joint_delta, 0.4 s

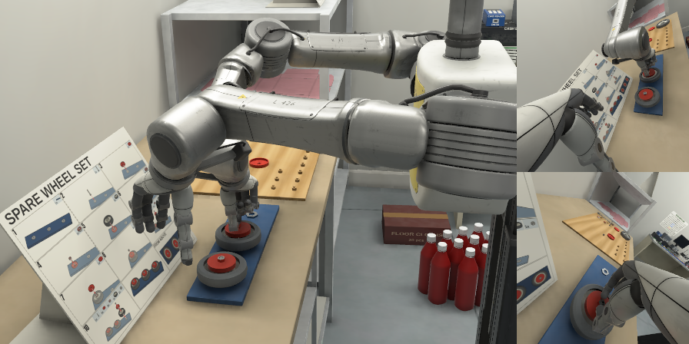R joints 104 6 -100 71 -75 102 -9, 489 96 66, -1 1 -100, -2 -100 -1, 5, tips 17 35 122, 19 67 124, 7 47 80, -11 44 71. L joints 60 111 -54 121 123 -51 -22, 501 444 231, 0 0 -100, -71 70 0, 104, tips 9 10 133, 25 -112 135, 6 -113 135, -11 -113 131. Torso joints 657. Base. Camera 186 1227 708, 20 -89 -41, -98 -20 -4

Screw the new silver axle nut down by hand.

R561555495721276357207501t500500500i500499500m500500500r500500499 L500500500500499500500500 B500500500
